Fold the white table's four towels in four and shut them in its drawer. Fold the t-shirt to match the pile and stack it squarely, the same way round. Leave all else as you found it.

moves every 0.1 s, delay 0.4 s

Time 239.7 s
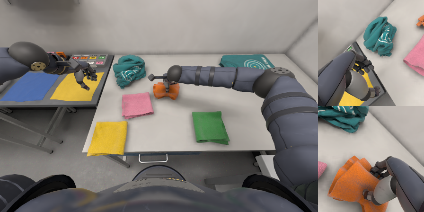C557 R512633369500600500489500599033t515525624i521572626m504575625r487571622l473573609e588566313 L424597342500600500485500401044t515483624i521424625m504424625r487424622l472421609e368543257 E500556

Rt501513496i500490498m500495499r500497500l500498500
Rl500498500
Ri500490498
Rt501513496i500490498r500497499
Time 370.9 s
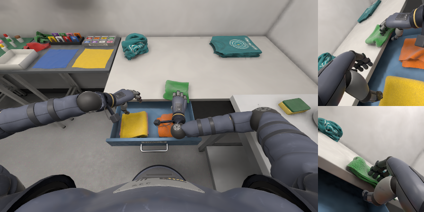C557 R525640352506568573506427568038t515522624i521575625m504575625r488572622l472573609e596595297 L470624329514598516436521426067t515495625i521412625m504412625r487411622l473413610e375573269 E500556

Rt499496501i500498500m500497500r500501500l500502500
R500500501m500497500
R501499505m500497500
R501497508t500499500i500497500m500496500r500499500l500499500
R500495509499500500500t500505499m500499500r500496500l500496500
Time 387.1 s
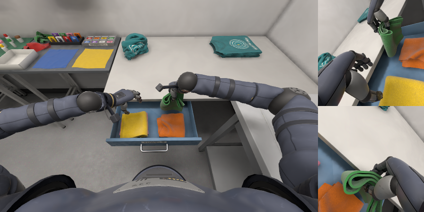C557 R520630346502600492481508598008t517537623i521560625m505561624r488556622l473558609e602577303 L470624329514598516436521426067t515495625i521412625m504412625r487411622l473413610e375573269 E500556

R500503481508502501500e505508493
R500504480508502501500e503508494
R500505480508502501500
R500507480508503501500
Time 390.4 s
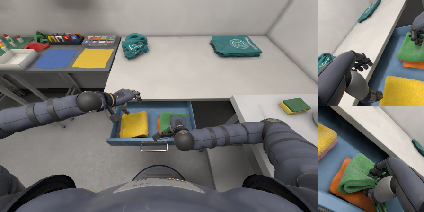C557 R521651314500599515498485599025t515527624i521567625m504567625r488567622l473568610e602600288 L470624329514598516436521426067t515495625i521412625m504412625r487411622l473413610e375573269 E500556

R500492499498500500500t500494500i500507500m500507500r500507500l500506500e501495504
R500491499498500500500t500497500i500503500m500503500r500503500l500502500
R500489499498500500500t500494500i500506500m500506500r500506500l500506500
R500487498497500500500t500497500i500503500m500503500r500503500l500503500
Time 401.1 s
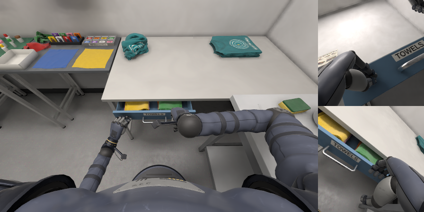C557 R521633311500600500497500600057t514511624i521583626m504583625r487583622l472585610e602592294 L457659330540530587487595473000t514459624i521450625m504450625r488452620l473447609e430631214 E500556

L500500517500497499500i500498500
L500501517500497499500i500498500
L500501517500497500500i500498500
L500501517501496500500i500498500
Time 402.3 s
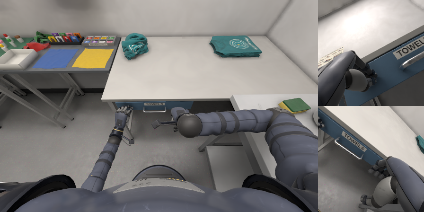C557 R521633311499600500497500600057t514511624i521583626m504583625r487583622l472585610e602592294 L456660348528528592492596474000t514459624i521450625m504450625r488452620l473447609e437634230 E500556

hold
hold
hold
Lt500497499
hold
hold
hold
hold
hold
hold
hold
hold
hold
hold
hold
Lt501496499
hold
hold
hold
Lt501497499
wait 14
L500500502
L500500504
L500500505
L500500505
L500500505
L500500505
hold
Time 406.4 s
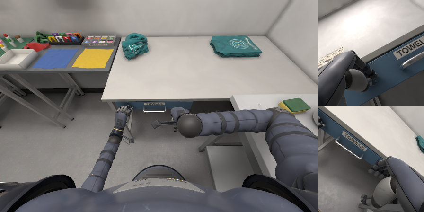C557 R521633312499600500497500600057t514511624i521583626m504583625r487583622l472585610e602592294 L456660350528528592492596474000t514460624i521450625m504450625r488452620l473447609e437634231 E500556

hold
hold
hold
hold
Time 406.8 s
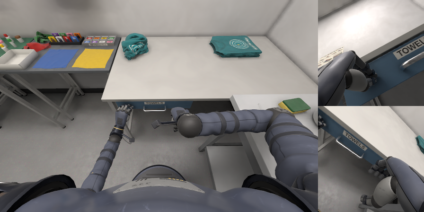C557 R521633312499600500497500600057t514511624i521583626m504583625r487583622l472585610e602592295 L456660351528527592492596474000t514460624i521450625m504451624r488453620l473447609e437634232 E500556

hold
hold
hold
hold
Lt500496499
hold
hold
hold
hold
hold
hold
hold
hold
hold
hold
hold
hold
hold
hold
hold
hold
hold
Li500498500
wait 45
Li500499500
hold
hold
hold
hold
hold
Li501498500
hold
hold
Lt501497499i500498500
hold
Li500498500
Lt501496499
hold
hold
hold
hold
hold
hold
hold
hold
hold
hold
hold
hold
hold
hold
hold
hold
hold
hold
hold
hold
hold
hold
R501499502501496500500 L499501497499501500500
R503497502501492500500 L499500490498502500500t500497499i501495501
R505495501502487500500 L500499482497503501500t500499499i501496500m500498500r500497501l500498500
R506493500502484501500 L499497477497503501500t500502499i501492501m500496500r500497500l500497500
R506493500502482501500 L499496476497503501500t500507499i501490501m500492500r500493500l499494500
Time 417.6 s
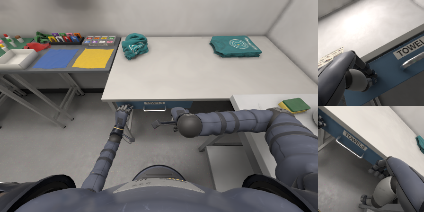C557 R521633312499600500497500600057t514511624i521583626m504583625r487583622l472585610e602592295 L456659351527527592492596474000t514460624i521451625m504451624r488453619l473447609e437634232 E500556

R506494501503482501500 L499496478497503501500t500504500i501492501m500495501r500495500l500496500
R506494501503482501500 L498495481496502502500t501506501i500491500m500494501r500494500l500494500
R506494500502482501500e522479486 L497494483496502502500t501504501i499495499m500495500r500495500l500495500
R506494500502482501500e521478486 L497491485492501503500t501505500i499496499m500494500r500494500l500494500
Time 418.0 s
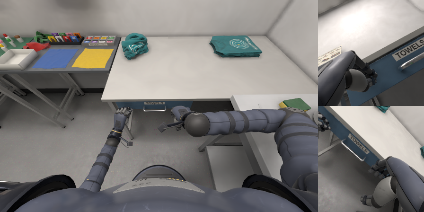C557 R523631312499600502479498598057t514511624i521583626m504583625r487583622l472585610e610588292 L456659344530532590490595470000t514460624i522449626m504449625r488448621l473446609e434633224 E500556

R506494500502483502500 L497486486488500504500t500503500r500496500
R507494500501483502500 L497480487486499505500t500504500i500496500m500495500r500495500l500495500
R507494500501482502500 L496476488486499505500t500504500i500496500r500496500l500496500
R507494500502482502500 L495473489486499505500t501505500i499496500m500495500r500495500l500495500
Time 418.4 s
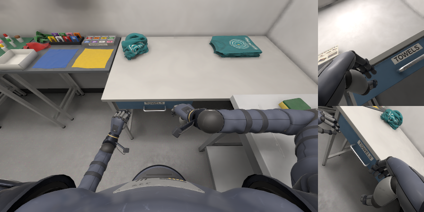C557 R525628312497600505453494588057t514511624i521583626m504583625r487583622l472585610e620580286 L455657335532538587487593465011t514466624i522439626m504441625r488441621l473439609e428630214 E500556

R506494500502482502500 L495472492486499506500
R506495500501482502500 L496471495486498506500t500504500i500496500m500495500r500495500l500495500
R507495501501482502500 L497472499486498505500t500503500i500496500
R507494501501483502500 L497473502487496504500t500505500i500495500m500495500r500495500l500495500
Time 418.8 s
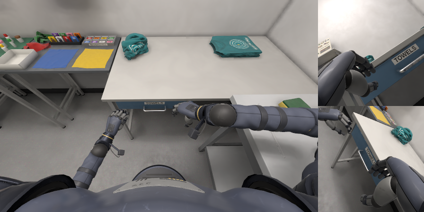C557 R528626313493600507431490572057t514511624i521583626m504583625r487583622l472585610e627571279 L454650329528556578481583447020t514471624i522435626m504435625r488435621l473433609e418624205 E500556

R507494501501482502500 L497473506488495503500r500497500
R507494500501482502500 L498473509488494503500t500506500i500495500m500495500r500495500l500495500
R507494501500482502500 L498473512488494503500t500504500r500497500l500497500
R506495501500482503500 L498473514488494503500t500506501i500494500m500495500r500495500l500495500
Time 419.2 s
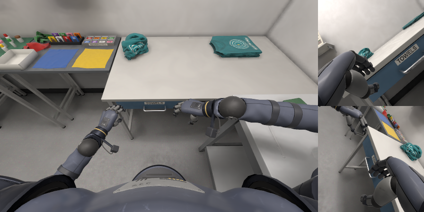C557 R530623313488599506415487550057t514511624i521583626m504583625r487583622l472585610e632564274 L452638326522574564477567430030t515475624i521431626m504430625r488430621l473428609e400615207 E500556

R506495500500482503500e499497502 L498474515488494503500t500503500i500497500
R506494500500482502500 L497476515489494503500t500505500i500495500m500495500r500495500l500495500
R506493500501482502500 L497478515491494503500t500503500i500497500m500497500r500497500l500497500
R506494500500482502500 L497479516493494502500t500504500i500496500m500496500r500496500l500496500
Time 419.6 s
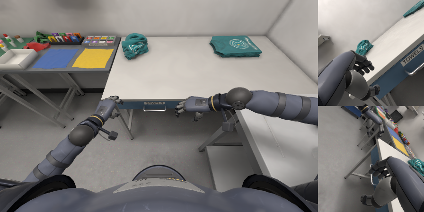C557 R533621313484599504405484526057t514511624i521583626m504583625r487583622l472585610e634560272 L451627329513585551481552417041t515481624i521425626m504425625r488425621l473423609e391612221 E500556

R506495500499481502500 L497480517494494501500t500503500i500497500r500497500
R505495501499481502500 L497482519495494500500t500503500i500497500m500497500r500497500l500497500
R505494501500482502500 L497483520495494500500t500503500i500497500m500497500r500497500l500497500
R506494501500482502500 L497484521495494500500t500503500
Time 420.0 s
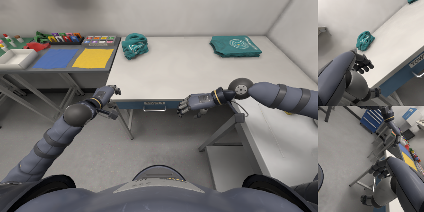C557 R536618313479598499402479496057t514511624i521583626m504583625r487583622l472585610e633560274 L449615336505593536488536408052t515486624i521420626m504420625r487419621l473417609e392613246 E500556

R506494500499483501500 L498485521496494501500i500498500m500498500r500498500
R504495500499487501500e493497512 L498489517497496501500
R503497501500491501500 L498493512498497500500r500499500
R502498500500495500500 L499496506
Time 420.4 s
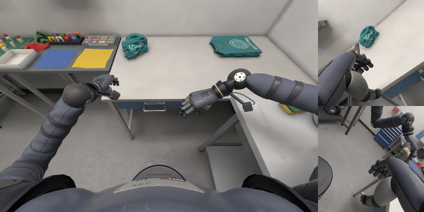C557 R538615313477597493407476472057t514511624i521583626m504583625r487583622l472585610e631561277 L448608343502596529495530405058t515489624i521417626m504417625r487416621l473413609e395612258 E500556

hold
hold
hold
hold
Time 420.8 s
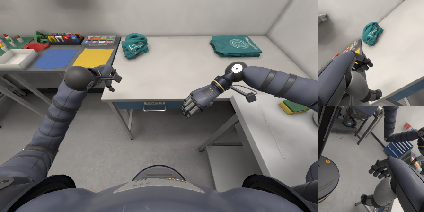C557 R540613313477597488415474454057t514511624i521583626m504583625r487583622l472585610e628561282 L446604350500597524502524403061t515491624i521415626m504415625r487414621l473412609e399610269 E500556

R501499501500504500500
R502497502500509500500
R505495503500513501500
R506494504500516501500
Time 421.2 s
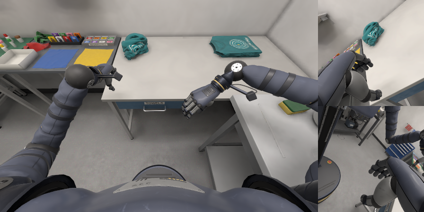C557 R540613313478597487416474453057t514511624i521583626m504583625r487583622l472585610e627561282 L447603351500597524502524403061t515491624i521415626m504415625r487414621l473412609e400610270 E500556

R506494505500518501500
R506494505500519501500
R506494506500518501500
R506494506500518502500
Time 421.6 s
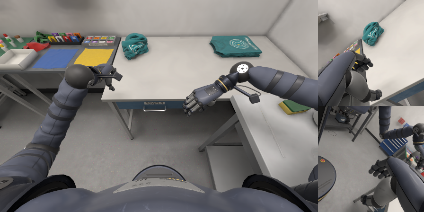C557 R542611314475597491410474466057t514511624i521583626m504583625r487583622l472585610e630560278 L447603351500597524502524403061t515491624i521415626m504415625r487414621l473412609e400610270 E500556

R506494507500518501500
R507493507500518501500
R507493508501518501500
R506494508501518501500
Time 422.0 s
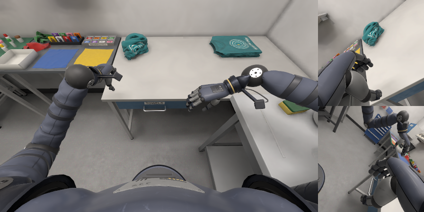C557 R544609317472596498404472492057t514511624i521583626m504583625r487583622l472585610e635559269 L447603351500597524502524403061t515491624i521415626m504415625r487414621l473412609e400610270 E500556

R506495508500518501500
R507494509500518501500
R507494509500518501500
R506494509501518501500l500501500
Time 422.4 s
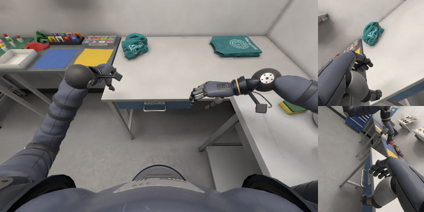C557 R547606321471596506406471519057t514511624i521583626m504583625r487583622l472585610e638557261 L447603351500597524502524403061t515491624i521415626m504415625r487414621l473412609e400610270 E500556

R506494509502518501500
R507494510502518502500t501499500i500501500m500501500r500501500
R507494511502518502500
R507494511502518502500t500499500
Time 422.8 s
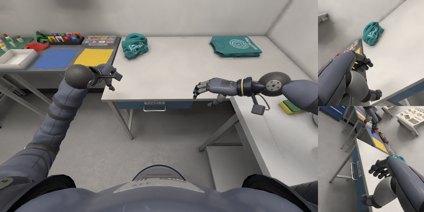C557 R550604325473595514416469544057t514511624i521583626m504583625r487583622l472585610e640555255 L447603351500597524502524403061t515491624i521415626m504415625r487414621l473412609e400610270 E500556

R507494512502518502500t500499500i500501500m500501500r500501500
R507494513502518501500t500499500l500501500
R507494514503518501500t500499500
R508494514503518502500t500499500i500501500m500501500r500501500
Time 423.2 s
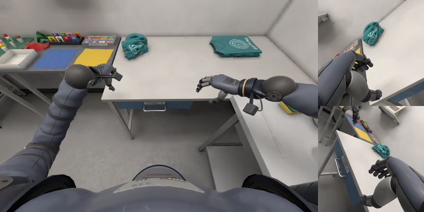C557 R553601330475594524431466564058t515510624i521584626m504584625r487584622l472586610e641554251 L447603351500597524502524403061t515491624i521415626m504415625r487414621l473412609e400610270 E500556

R508494515502518502500t500499500e498500511
R507494515502518502500e497499514
R505495512502514501500
R504497508502510501500
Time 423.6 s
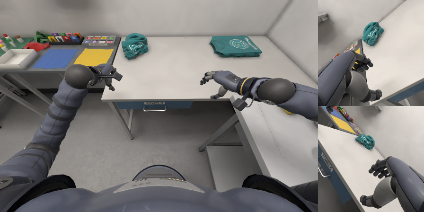C557 R556598337481592533452462579060t515509624i521584626m504584625r487585622l472587610e641555252 L447603351500597524502524403061t515491624i521415626m504415625r487414621l473412609e400610270 E500556

R502498504
hold
R500500500
hold
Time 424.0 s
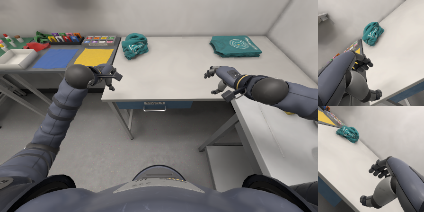C557 R560596343487591540474458587061t515509624i521585626m504585625r487585622l472587610e639555257 L447603351500597524502524403061t515491624i521415626m504415625r487414621l473412609e400610270 E500556

hold
B506500500
B516500500
B526500500
B536500499
B546500499
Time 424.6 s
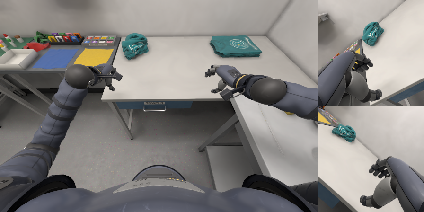C557 R560596343488591540474458587061t515509624i521585626m504585625r487585622l472587610e639555258 L447603351500597524502524403061t515491624i521415626m504415625r487414621l473412609e400610270 E500556

B554500499
B559500500
B563500500
B565500500
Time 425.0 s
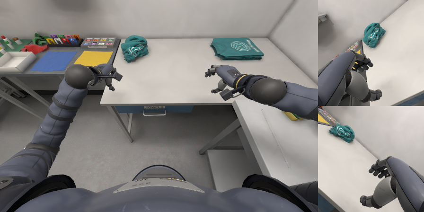C557 R560596343488591540474458587061t515509624i521585626m504585625r487585622l472587610e639555258 L447603351500597525502525403061t515491624i521415626m504415625r487414621l473412609e400610271 E500556

B566500499
B565500500
B561500500
B555500500
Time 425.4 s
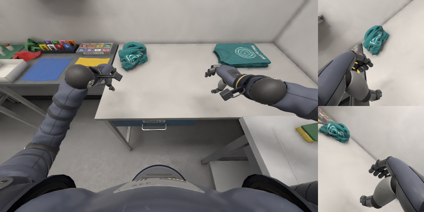C557 R560596343488591540474458587061t515509624i521585626m504585625r487585622l472587610e639555258 L447603351500597525502525403061t515491624i521415626m504415625r487414621l473412609e400610270 E500556

B549500500
B541500500
B531500500
B520500500
